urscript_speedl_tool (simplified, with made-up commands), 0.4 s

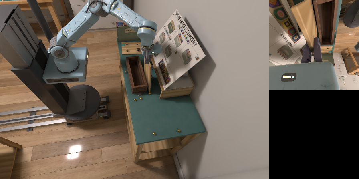R 94 619 619, 10 99 2, -98 10 -18, 7. Base. Camera 1670, 3 83 55, 100 -4 0

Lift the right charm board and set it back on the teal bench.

speedl(in_tool([0.061, 0.005, -0.014, 0.02, 0.02, 0.00]), a=5)
rq_move(254)
set_base([0.000, 0.000, 0.000])
